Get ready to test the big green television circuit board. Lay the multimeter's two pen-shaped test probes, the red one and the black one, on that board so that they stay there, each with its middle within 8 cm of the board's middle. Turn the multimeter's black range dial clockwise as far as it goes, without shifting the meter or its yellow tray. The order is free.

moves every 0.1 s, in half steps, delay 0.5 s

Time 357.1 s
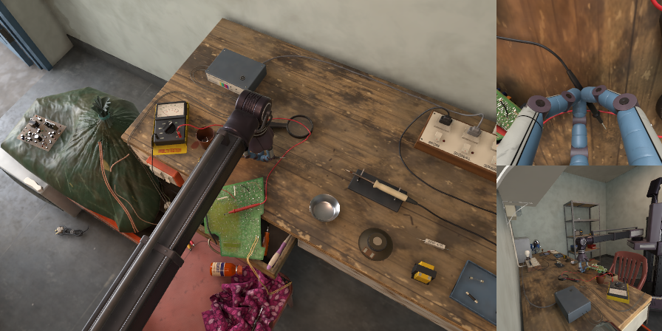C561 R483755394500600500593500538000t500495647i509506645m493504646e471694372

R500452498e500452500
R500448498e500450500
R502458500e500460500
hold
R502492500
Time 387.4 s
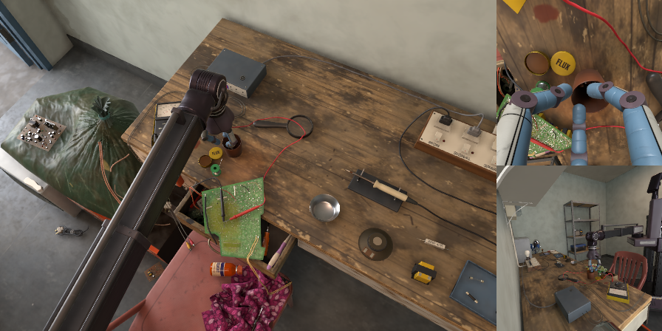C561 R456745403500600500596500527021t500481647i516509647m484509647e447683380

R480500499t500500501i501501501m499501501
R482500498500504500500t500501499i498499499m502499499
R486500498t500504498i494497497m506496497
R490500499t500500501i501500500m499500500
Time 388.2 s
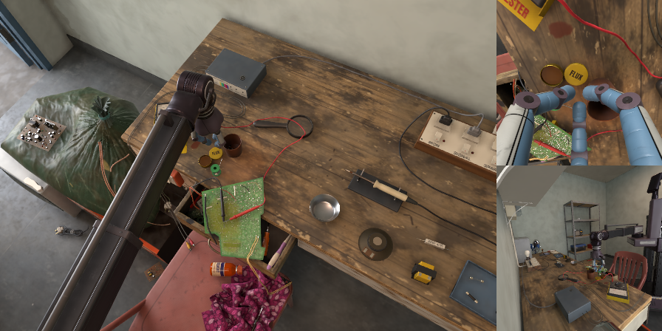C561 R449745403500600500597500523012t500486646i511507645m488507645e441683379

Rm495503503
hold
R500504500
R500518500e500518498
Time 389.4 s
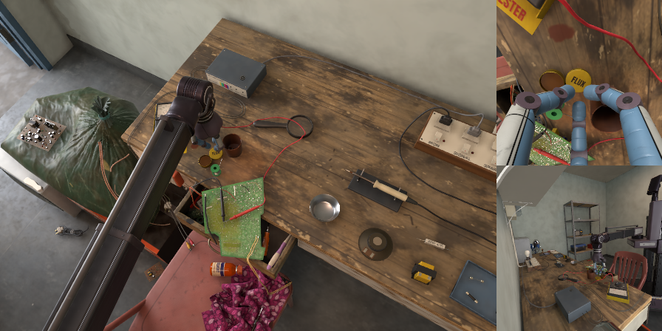C561 R448751402500600500597500523014t500485647i513508646m487507647e439688379

hold
hold
R500502500
R500504500
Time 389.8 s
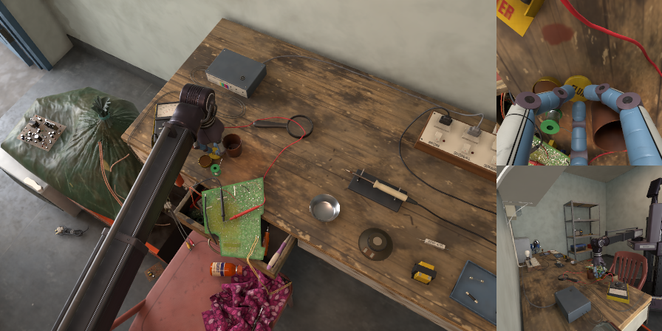C561 R448756403500600500597500523014t500485647i513508646m487507647e439695379

R500506500
R500508500
R500510500
R500512500
R500512498
R500510498
R500508500
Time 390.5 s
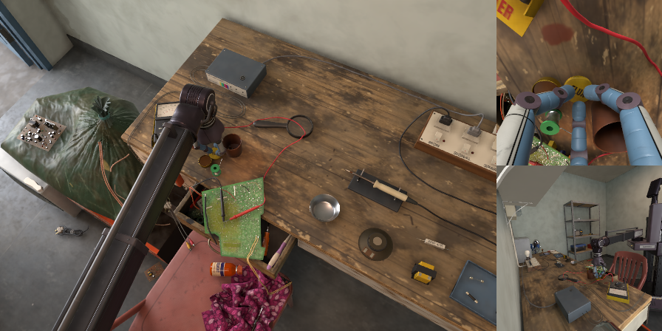C561 R448757403500600500597500523014t500485647i513508646m487507647e439695379

R500500502e500498500
hold
hold
Rt500498501i500500501
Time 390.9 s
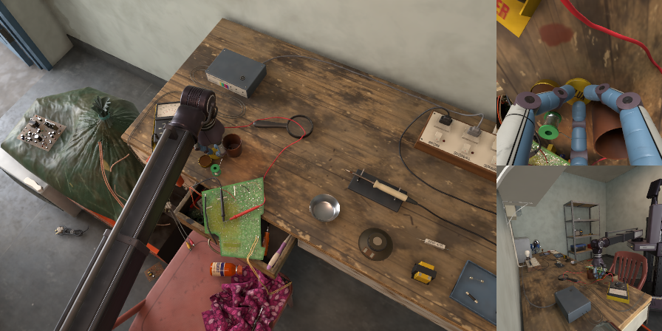C561 R448759403500600500597500523014t500485647i513508646m487507647e439697379

R500500500
R500500500500502500500
R500500502500510500500
R499500504500518500500
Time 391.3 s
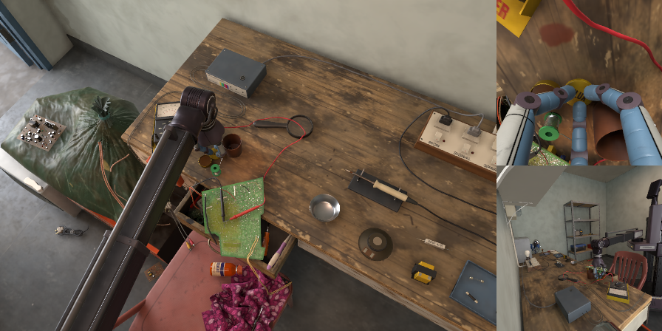C561 R448759402500600500597500523013t500486646i513508646m487508646e439697379

R497500506500528500500
R495500509500536500500i501501500
R495500511500540500500
R493500511500542500500m499500500
R493500511500542500500
R493500511500542500500
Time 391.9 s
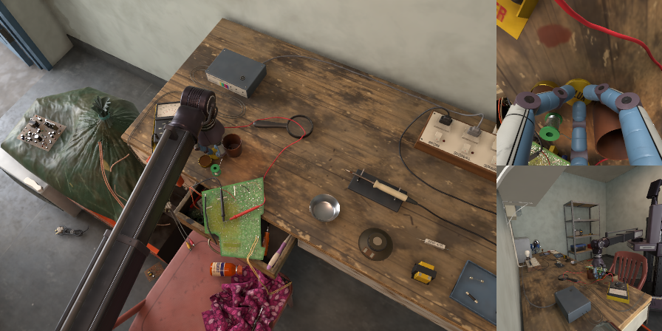C561 R448759403500600500598500518013t500485647i512507647m487507647e439697379

R495500511500542500500
R495500509502540500500
R495500509502538500500t500498500
R495500509500534500500
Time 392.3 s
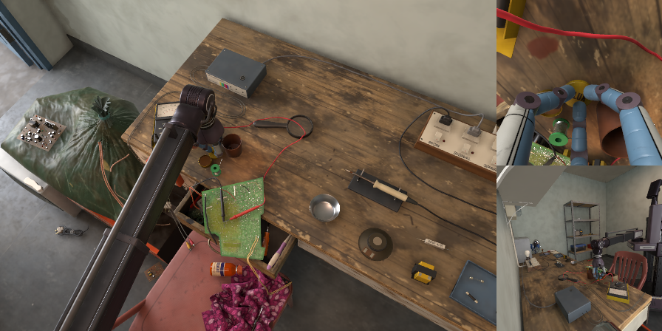C561 R447759404500600500600500497014t500485647i513508646m487508647e439697381

R497500506500526500500
R499500504500518500500
Rt500499500
Rt500503499i496497498m504497498
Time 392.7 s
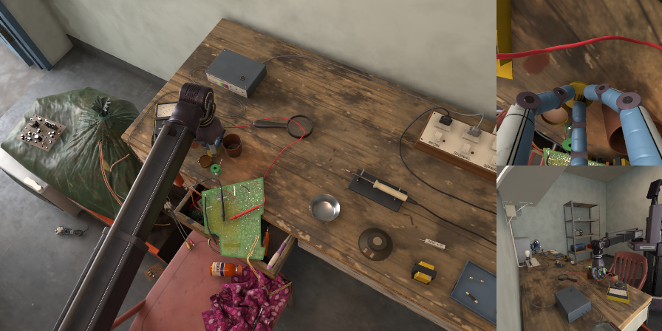C561 R446759405500600500596500473014t500485647i513508646m487508647e438697382

Rt500507497i492495496m508495496
Rt500509496i490494494m511494494
Rt500499501i503502502m497502502
R500498500
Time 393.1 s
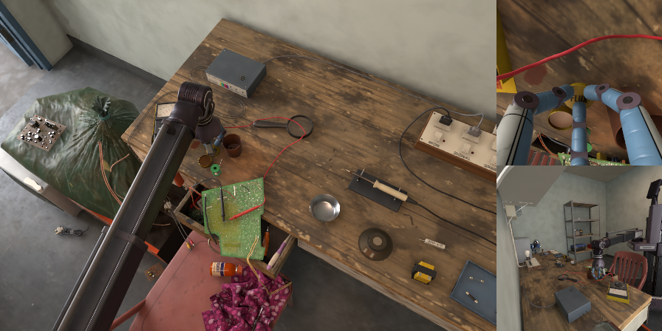C561 R445759407500600500591500458015t500484646i513508646m487508646e437697383

R500494500
R500484500t500498501e500484500
R500478500e500478500
R500480500e500480500
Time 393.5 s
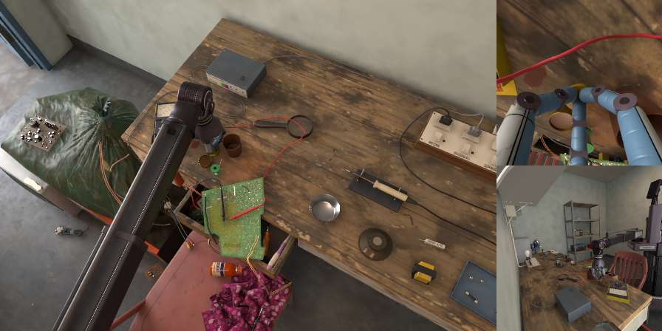C561 R445759407500600500590500456001t500490644i507504643m493504643e437697383

hold
hold
hold
R500500498500492500500t500499500i501501500
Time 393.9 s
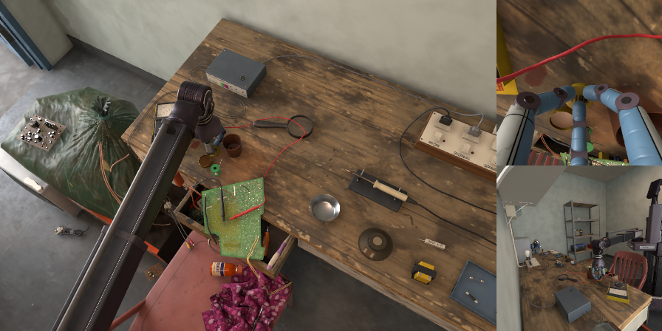C561 R445758407500600500590500456013t500486646i512507647m487507647e437697383

R500500498500484500500t500493500i506503500m494503500
R499500496500472500500t500488500i511506500m490506500
R499500496500464500500t500484500i514508500m486508500
R499500496500458500500t500488500i512507500m488507500
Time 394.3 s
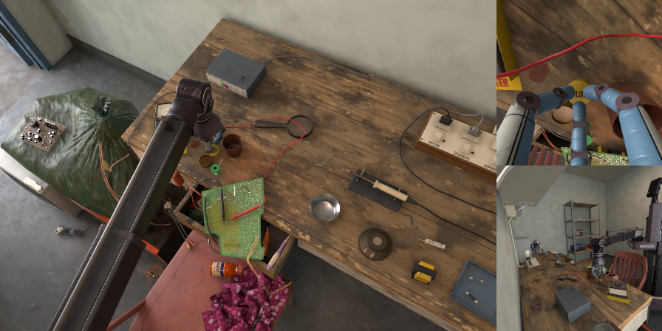C561 R445756407500600500590500456013t500485646i513507647m487507647e437694383

R499498496500456500500
R499500496500456500500
R499500494500458500500
R499500496500460500500
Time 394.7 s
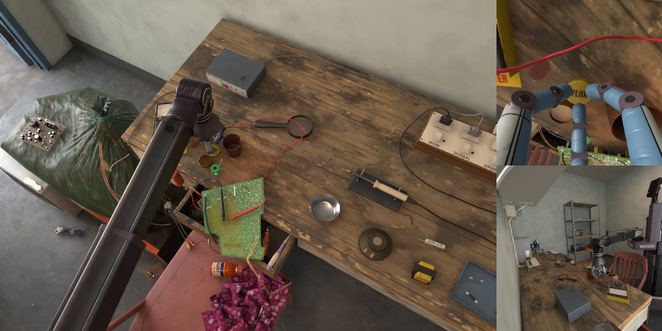C561 R445756407500600500593500463024t500479646i517510647m483510647e437694383

R499500496500464500500
R500498498500472500500
R500498498500480500500
hold
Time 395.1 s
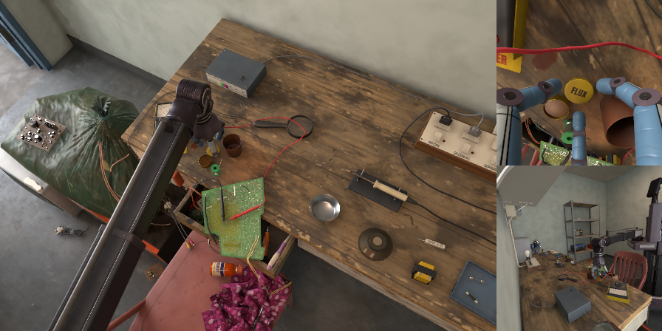C561 R445756406500600500599500488050t500467646i529516647m471516647e437694382

R500500498
hold
hold
hold
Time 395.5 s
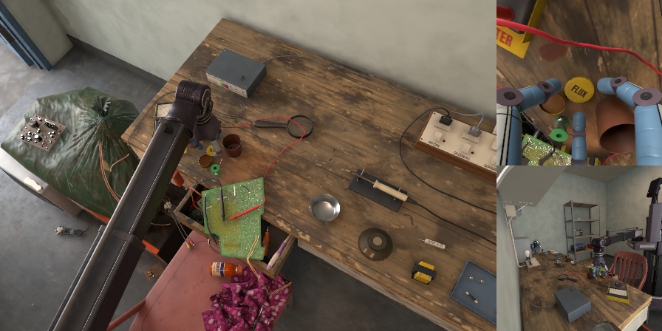C561 R445756405500600500600500509051t500467646i529517647m471517647e437694382

R500502500
R500504500
R500506500
R500508500
R500508500
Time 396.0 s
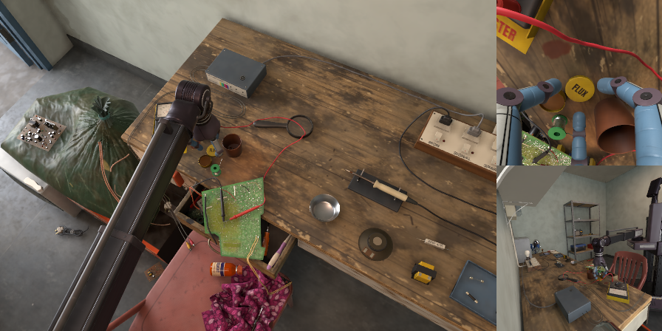C561 R445755405500600500599500514051t500467646i529517647m471517647e437694381

R500510500
R500510500
R500512500
R500512500
R500510500
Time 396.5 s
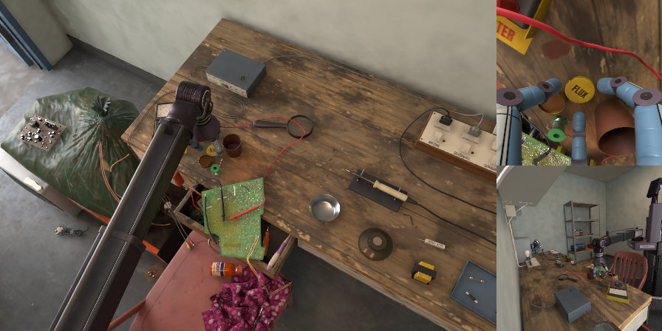C561 R445756405500600500599500514051t500467646i529517647m471517647e437695381

R500508500
R500506500
R500506500
hold
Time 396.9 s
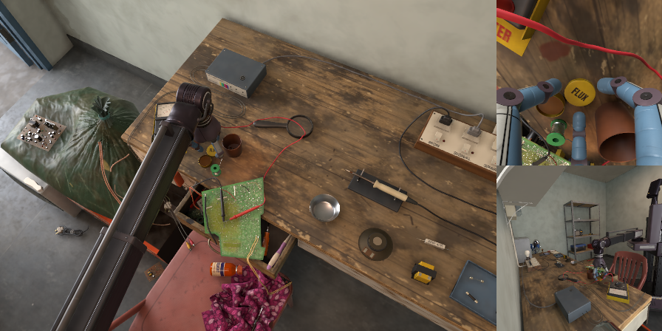C561 R445758405500600500599500514051t500467646i529517647m471517647e437697381

hold
hold
hold
Ri499500500
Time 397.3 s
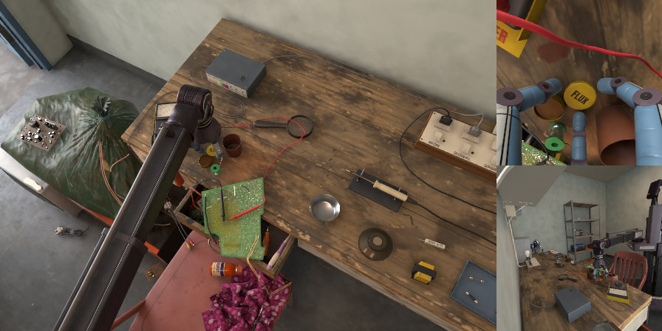C561 R445760405500600500599500514051t500467646i529517647m471517647e437698381

Rm501500500
hold
Rt500502500i498499500m502499500
Rt500505500i496498500m504498500
hold
Rt500505500i496498500m504498500
Rt500505500i496498500m504498500
Rt500505500i496498500m504498500
Rt500499500i496498500m504497500
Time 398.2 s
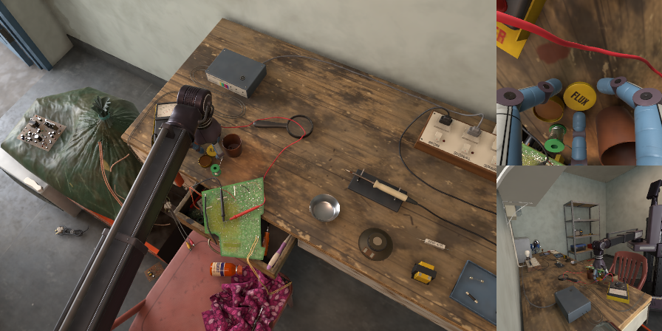C561 R445760405500600500599500514049t500468646i528516646m471516646e437699381

R500500500t500502499i496498499m504498499
Rt500505498i493496497m507496497
Rt500506498
hold
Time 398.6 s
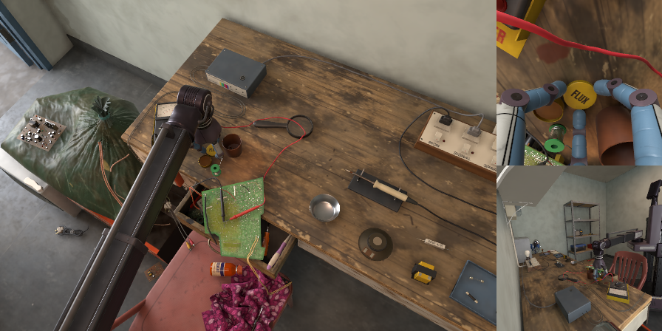C561 R445760405500600500599500514039t500475647i525514647m475515647e437699381

hold
R500500500500506500500
R500500502500512500500
R500500502500522500500
R501500504500528500500
R501500504500532500500
R501500504500534500500
R501500504500534500500m505495498
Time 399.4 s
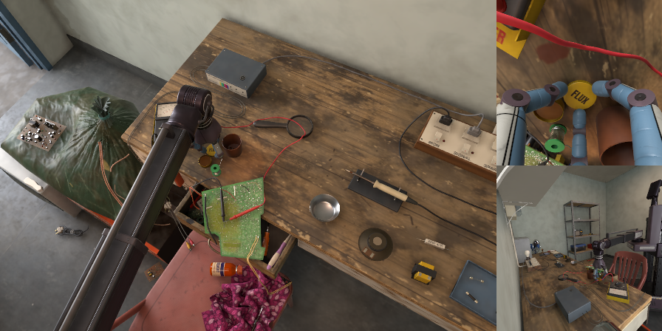C561 R445760405500600500599500512036t500475646i523513646m477514646e437699381

R501500504500534500500
R501500504500532500500
R501500504500530500500
R501500504500524500500
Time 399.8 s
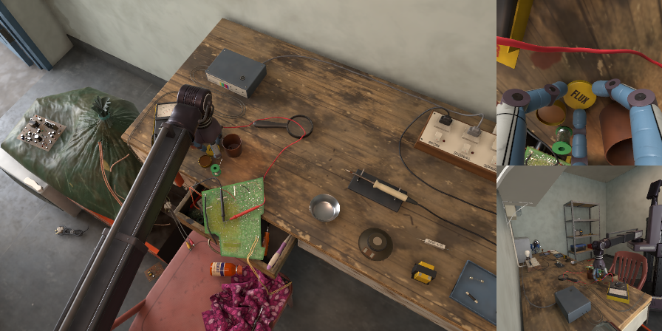C561 R445760405500600500600500497036t500475646i523513646m477514646e437699382

R500500502500516500500
R502500502500510500500
hold
hold
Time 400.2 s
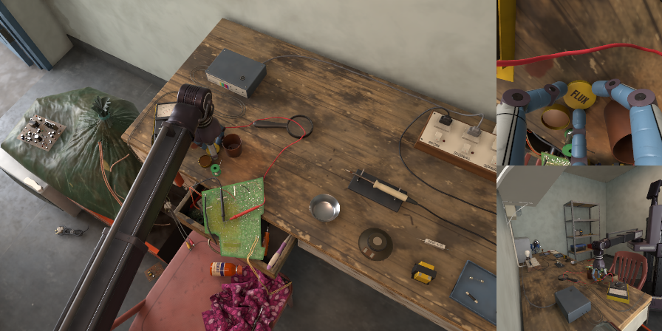C561 R445760406500600500598500478036t500475646i523513646m476514646e437699382

hold
Rt500504499i497498499m504497499
R500500500t500501500i499499500m501499500
Rt500499500i501500500m499500500
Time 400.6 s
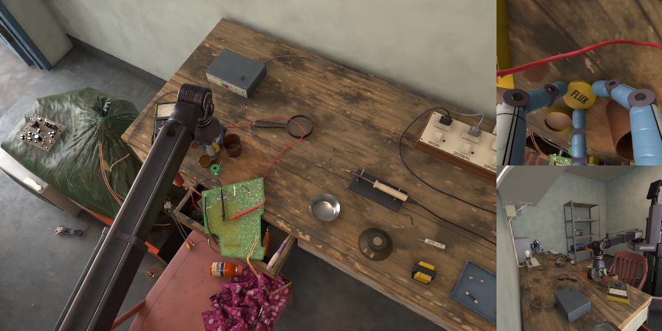C561 R445760406500600500595500469036t500475646i523513646m476513646e437699383

Rt500499500i501501500m499501500
Rt500498500i501501500m498501500
Rt500498500i502501500m498501500
Rt500497500i503501500m497501500
Ri502501500
Rt500497500i500501500m498501500
Ri499500500
Rt500499500m499501500
Rt500501500
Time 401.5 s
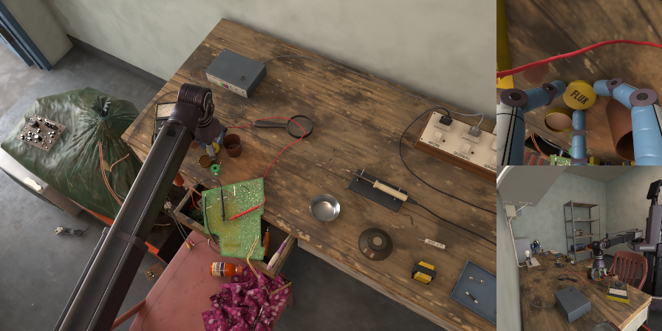C561 R445760406500600500595500468042t500473646i525514646m474515646e437699383

Rm501500500
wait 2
R500494500t500499500i501500500
R500484500t500498500e500484500
R500466500i501501500e500468500
R500448500e500454500
R500434500i501501500e500444500
R500430500e500442500
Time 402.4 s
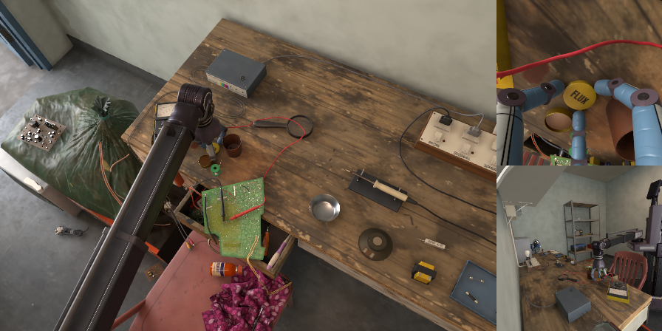C561 R445760406500600500595500468044t500471646i526515646m473515646e437699383

R500428500e500442500
R500430500e500444500
R500430500e500444500
R500434500e502444500
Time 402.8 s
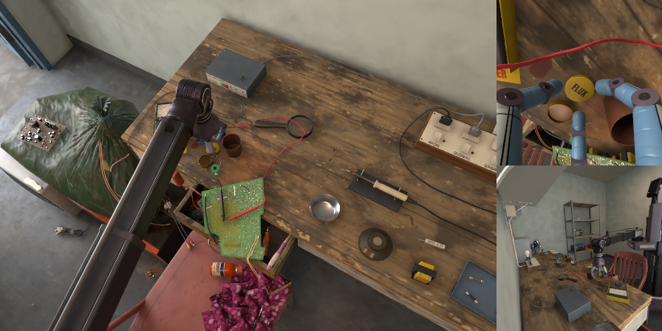C561 R445755406500600500595500468046t500469646i527516646m473515646e437694383

R502444500e502446498
hold
hold
R500498500
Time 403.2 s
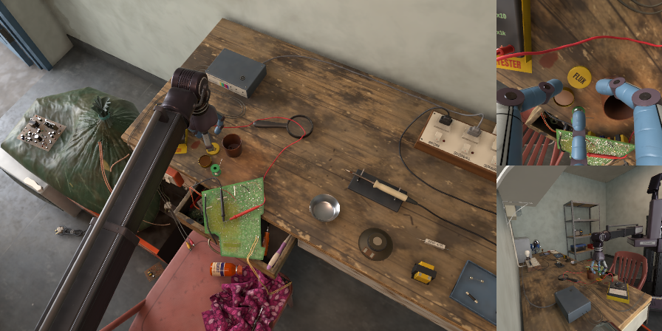C561 R445745407500600500595500468047t500469646i527516646m473515646e437684383

hold
hold
R490498503500486500500t500501500
R481498511500470500500t500507500i495497500m506497500
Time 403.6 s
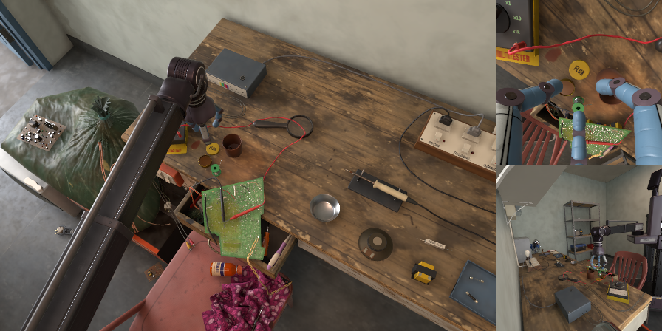C561 R445736406500600500595500468047t500469646i527516646m473515646e437675383

R468498518500448498500t500508500i493496500m507496500
R459500524500434498500t500503499i496497499m504498499
R451500527500426498500t500501500i500500501m501500500
R449500527498422498500t500504501i497498501m503498501
R449500527498422498500t500503501m502499501
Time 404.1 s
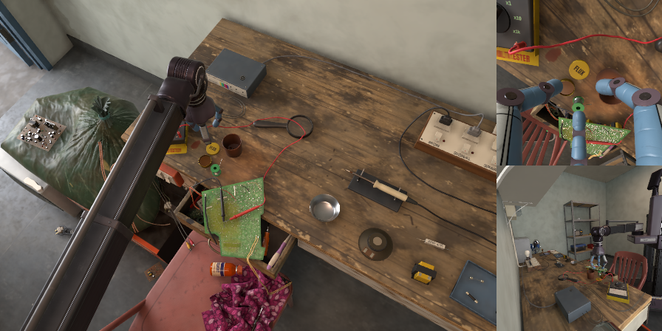C561 R445736407500600500595500470047t500469646i527516646m473515646e437675383

R449500527498420498500t500503500i495497500m504498500
R447500527498420498500t500504498i495497498m504497498
R449500525498420498500t500501500i499499500m502499500
R449500525498422498500
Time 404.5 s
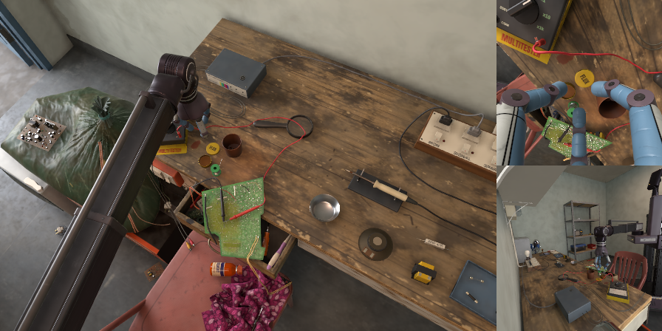C561 R439736410501600500600499504035t500475646i522513646m478513646e431675386

R447500525498422500500
R447500525498422500500
R447500523498422498500
R448500521498426498500
